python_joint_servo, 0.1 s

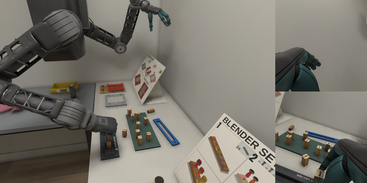R joints -62 5 42 132 79 -57 -36, 179 -380 95, 4 35 -94, 100 2 5, 6, tips 15 31 124, 16 59 126, 7 45 63, -10 43 55. L joints 54 14 -22 117 45 -98 -1, 528 56 497, 33 -10 -94, -60 74 -29, 96, tips 15 12 123, 21 -106 124, 4 -106 125, -13 -107 122. Torso joints 443. Base. Camera 191 -927 562, 19 88 -44, 98 -20 1
right.servo_j([-1.079, 0.081, 0.729, 2.310, 1.371, -0.994, -0.630])
right.gripper.move(0.006)
right.move_thumb(0.015, 0.031, 0.124)
right.move_index(0.016, 0.059, 0.126)
right.move_middle(0.007, 0.045, 0.063)
right.move_ring(-0.010, 0.043, 0.055)
left.servo_j([0.934, 0.241, -0.386, 2.042, 0.784, -1.718, -0.021])
left.gripper.move(0.096)
left.move_thumb(0.015, 0.012, 0.123)
left.move_index(0.021, -0.106, 0.124)
left.move_middle(0.004, -0.106, 0.125)
left.move_ring(-0.013, -0.107, 0.122)
torso.move(0.443)
base.move(0.000, 0.000, 0.000)

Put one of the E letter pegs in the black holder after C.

right.servo_j([-1.070, 0.083, 0.708, 2.273, 1.376, -0.988, -0.669])
right.gripper.move(0.000)
right.move_thumb(0.016, 0.045, 0.120)
right.move_index(0.018, 0.046, 0.120)
right.move_ring(-0.010, 0.042, 0.056)
left.servo_j([0.934, 0.241, -0.387, 2.043, 0.783, -1.718, -0.021])
